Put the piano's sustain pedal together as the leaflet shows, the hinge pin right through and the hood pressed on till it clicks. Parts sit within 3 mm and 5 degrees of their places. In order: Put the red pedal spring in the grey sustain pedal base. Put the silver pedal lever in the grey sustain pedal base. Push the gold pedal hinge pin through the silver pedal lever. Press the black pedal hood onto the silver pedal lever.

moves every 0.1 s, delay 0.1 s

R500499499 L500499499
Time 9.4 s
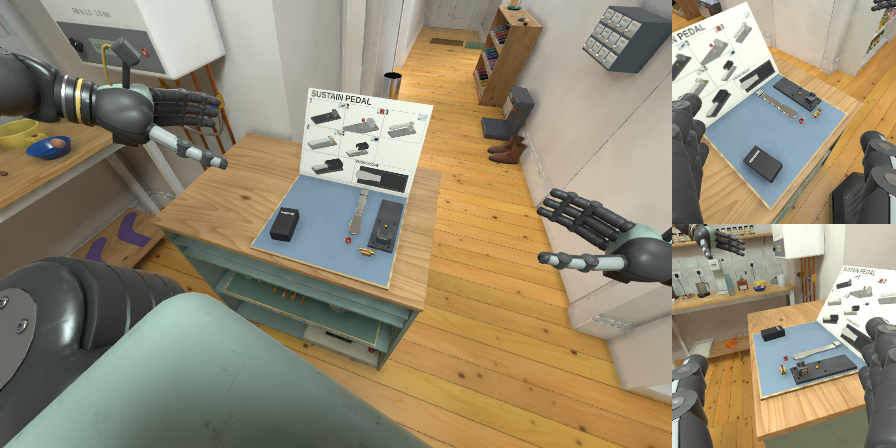C550 R591584316416507553554505584126t500425645i523574647m500574647r477574647e629592205 L444558349580549535536509407126t500576645i523426647m500426647r477426647e364567266 E530550

B500500503
B501499512
B501499525
B502498537
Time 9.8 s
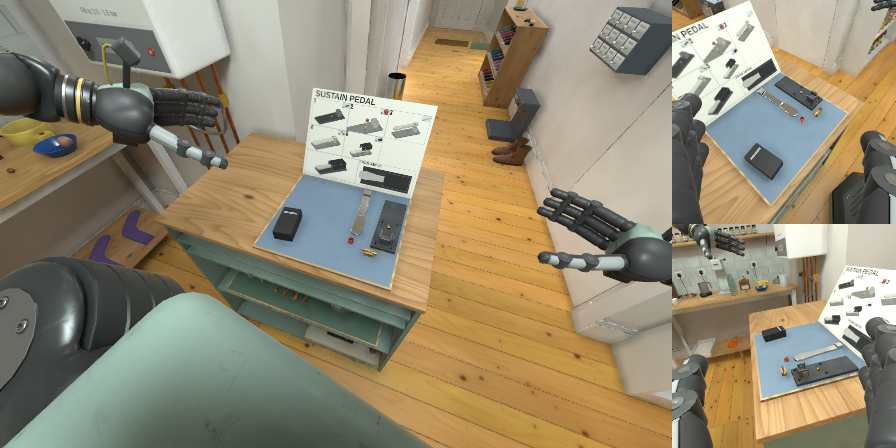C550 R591584316416507553554505584126t500425645i523574647m500574647r477574647e629592205 L444558349580549535536509407126t500576645i523426647m500426647r477426647e363567266 E530550

B502497547
B503497555
L500499498 B504497564
B504497570
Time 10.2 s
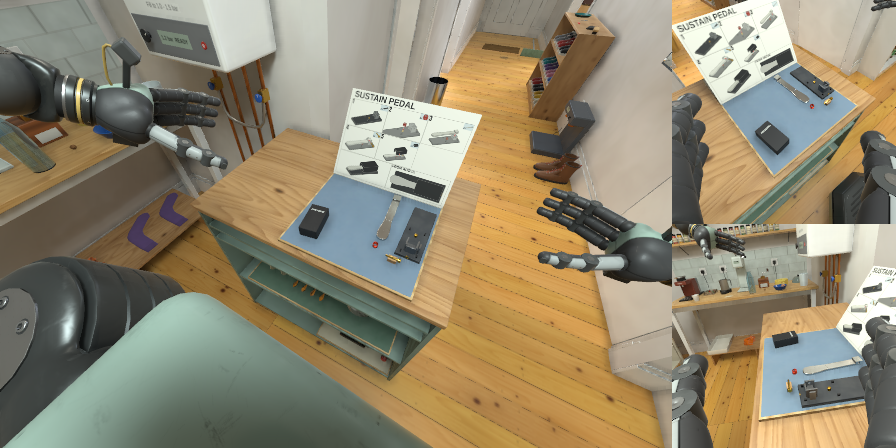C550 R591584316416507553554505584126t500425645i523574647m500574647r477574647e629592205 L444558349580549535536509407126t500576645i523426647m500426647r477426647e364567266 E530550

R499500499 B504496574
B504496576
B504496575
B504497573
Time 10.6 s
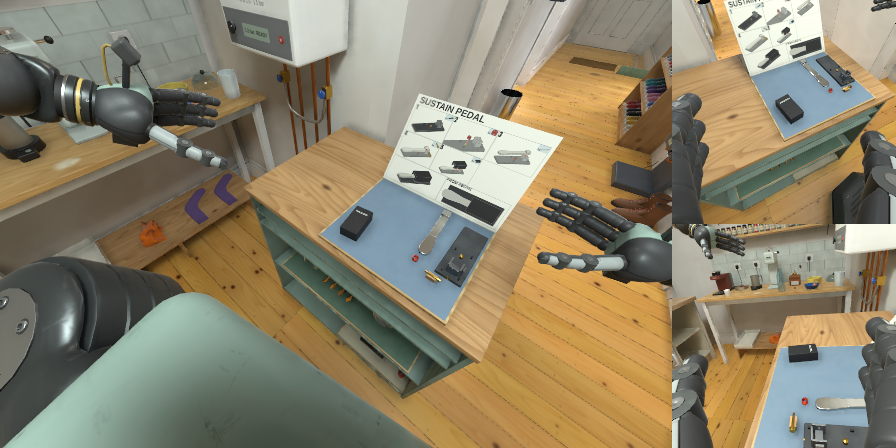C550 R590584316416507553553505584126t500425645i523574647m500574647r477574647e628592201 L444558349580549535536509407126t500576645i523426647m500426647r477426647e365567269 E530550

B504497569
B503497563
B502497555
B502497546
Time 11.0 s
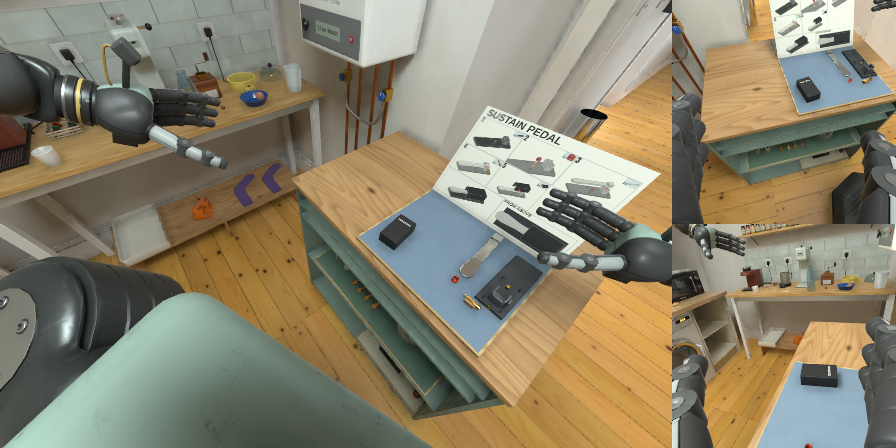C550 R590584316416507553553505584126t500425645i523574647m500574647r477574647e629592204 L444558349580549535536509407126t500576645i523426647m500426647r477426647e364567266 E530550

B502498535
B501499523
B501499512
hold
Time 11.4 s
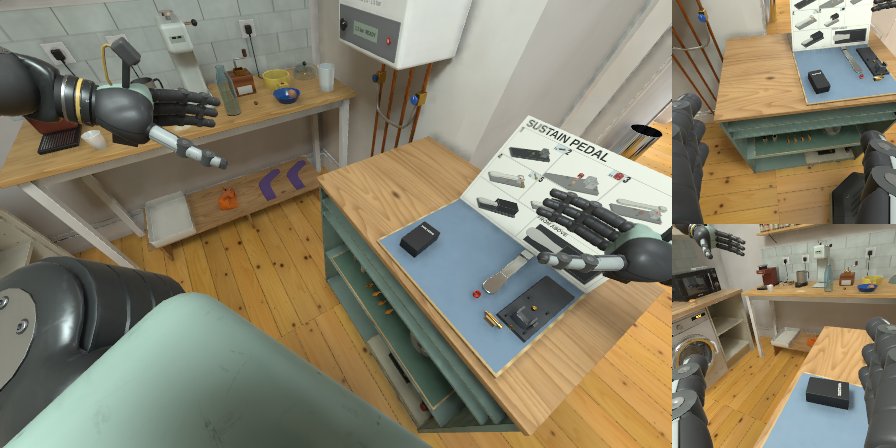C550 R591584316416507553553505584126t500425645i523574647m500574647r477574647e629592205 L444558349580549535536509407126t500576645i523426647m500426647r477426647e364567266 E530550

hold
hold
hold
hold
E496500
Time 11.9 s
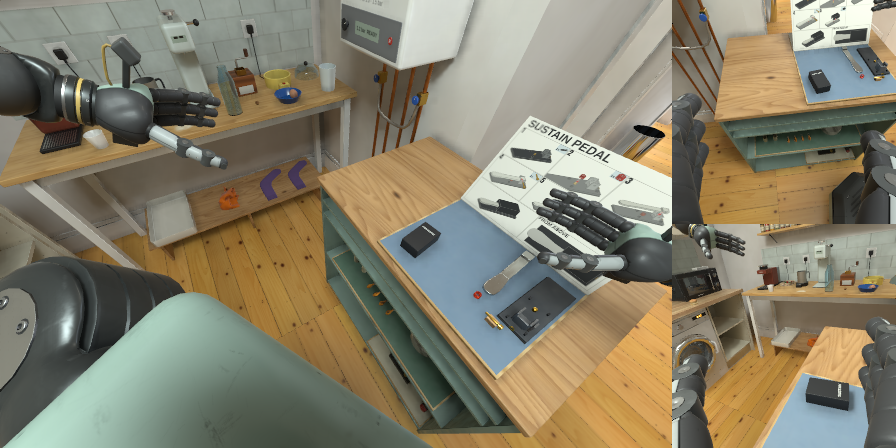C550 R590584316416507553553505584126t500425645i523574647m500574647r477574647e629592205 L444558349580549535536509407126t500576645i523426647m500426647r477426647e364567266 E530550

E477499
E445498
E412497
E388496
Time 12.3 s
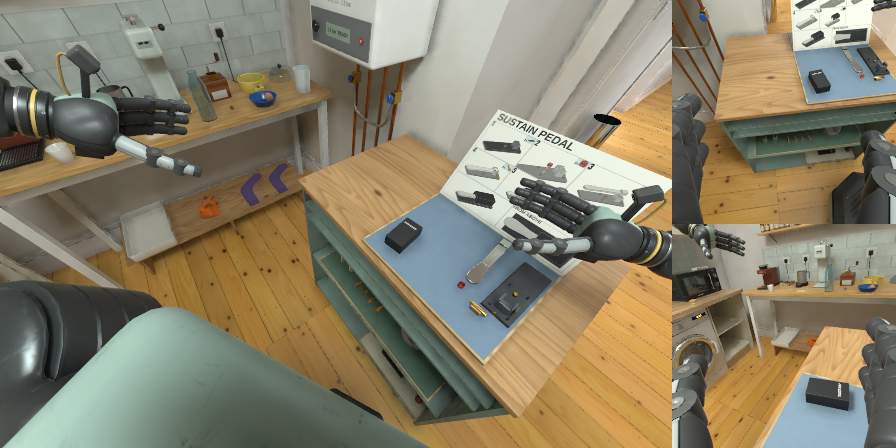C550 R573584332407507536537505593126t500425645i523574647m500574647r477574647e632592230 L423558337572549550553509415126t500576645i523426647m500426647r477426647e359567240 E519549

E381495
E393496
E422497
hold
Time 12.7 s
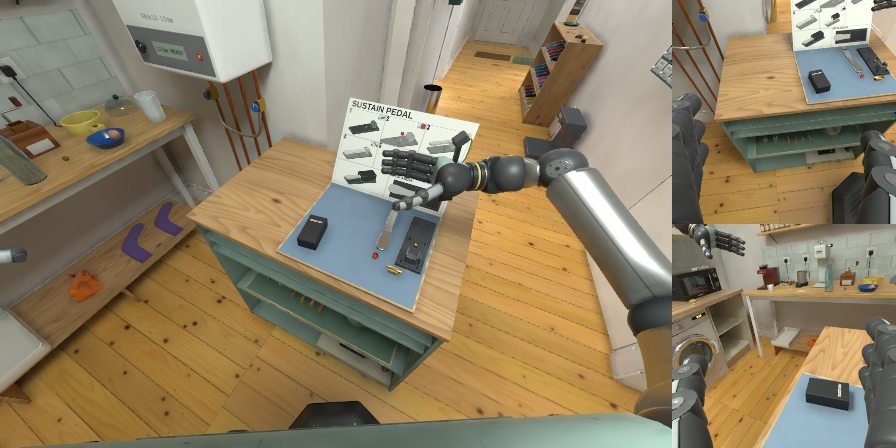C549 R518585354401507490491505599126t500425645i523574647m500574647r477574647e617593290 L382558291541549577585509448126t500576645i523426647m500426647r477426647e370567176 E493548

hold
hold
hold
hold
